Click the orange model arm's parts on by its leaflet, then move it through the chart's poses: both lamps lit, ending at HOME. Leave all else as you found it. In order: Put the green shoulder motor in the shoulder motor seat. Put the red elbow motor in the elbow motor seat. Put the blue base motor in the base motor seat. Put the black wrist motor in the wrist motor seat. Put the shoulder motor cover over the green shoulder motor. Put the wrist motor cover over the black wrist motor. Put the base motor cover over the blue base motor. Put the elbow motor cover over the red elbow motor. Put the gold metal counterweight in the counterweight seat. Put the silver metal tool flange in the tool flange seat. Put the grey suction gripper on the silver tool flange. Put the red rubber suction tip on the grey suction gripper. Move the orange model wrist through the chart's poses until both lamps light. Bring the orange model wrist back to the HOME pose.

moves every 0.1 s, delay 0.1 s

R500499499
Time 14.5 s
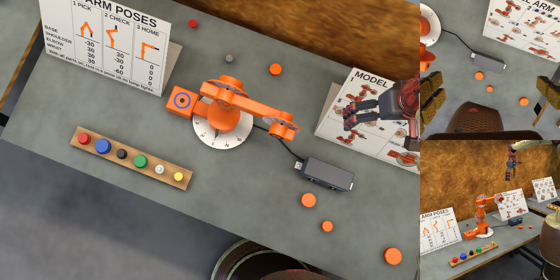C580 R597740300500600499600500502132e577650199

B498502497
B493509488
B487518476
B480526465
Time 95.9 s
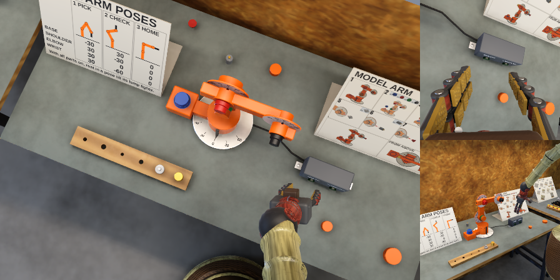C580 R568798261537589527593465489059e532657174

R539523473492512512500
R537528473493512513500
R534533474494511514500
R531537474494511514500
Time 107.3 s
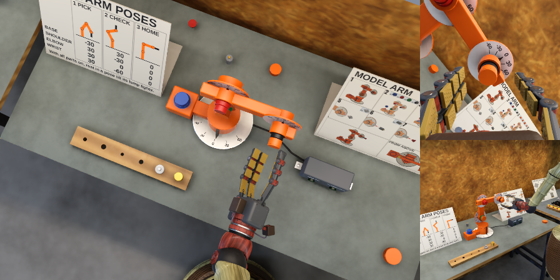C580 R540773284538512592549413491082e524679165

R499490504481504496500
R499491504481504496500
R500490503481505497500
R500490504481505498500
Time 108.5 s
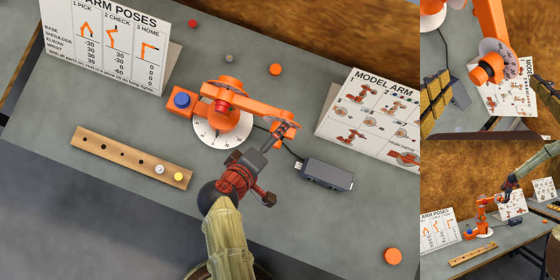C580 R540763291547573550546431556117e522654170

R507497507483496508500
R507498507484495509500
R507499507484494510500
R506499507485493511500
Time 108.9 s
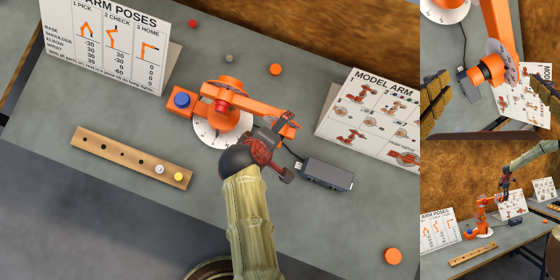C580 R543763295535588532549453574117e525654178

R505499508486492511500
R505500507487491511500
R505500507487491512500
R505501506488491512500
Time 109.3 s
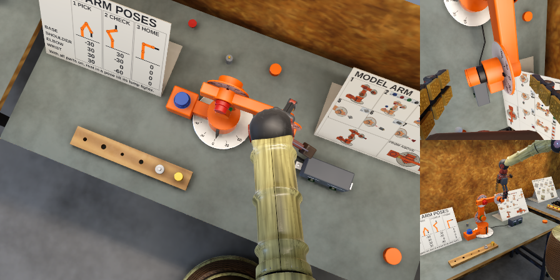C580 R545764299518597516545478586117e529657188

R505503506489491511500
R505507505491491509500
R504511504493493507500
R502514502
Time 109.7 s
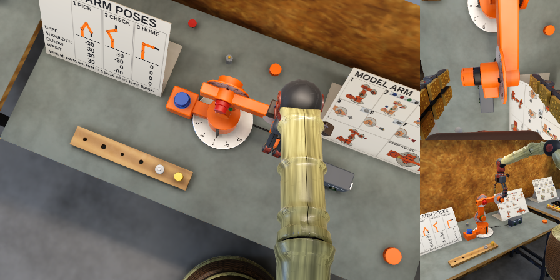C580 R547766302502600502535498594117e534663200

R501515499
R500509497
hold
hold
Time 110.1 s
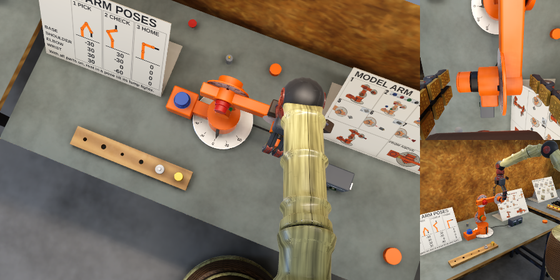C580 R547771302500600500534500594117e536666204

hold
R501505499500500500465
R501510499
R501509499
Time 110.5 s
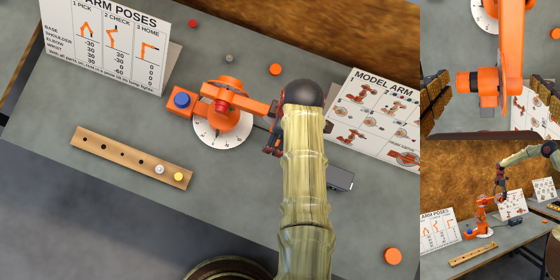C580 R547773302500600500534500594117e536666204

hold
hold
hold
hold
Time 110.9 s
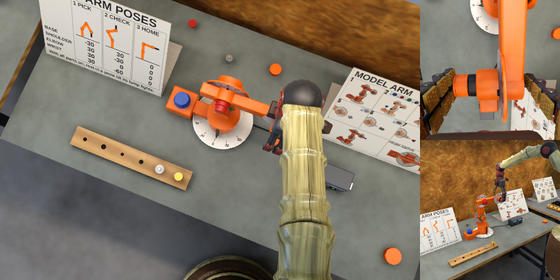C580 R547775302500600500534500594099e536667205

R501498500
hold
hold
hold
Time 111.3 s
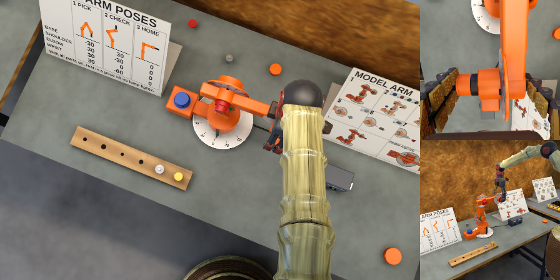C580 R547774302500600499534501594093e536667205

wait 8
R501499499501500500524
hold
hold
hold
hold
hold
hold
hold
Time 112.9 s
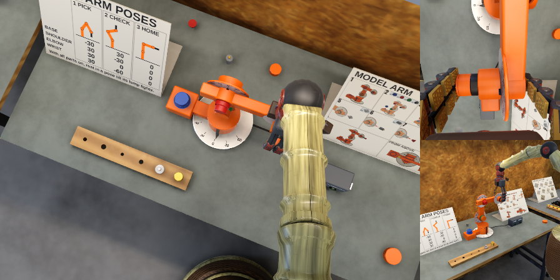C580 R547775303500600500534500594096e536667205

R500498498
hold
hold
hold
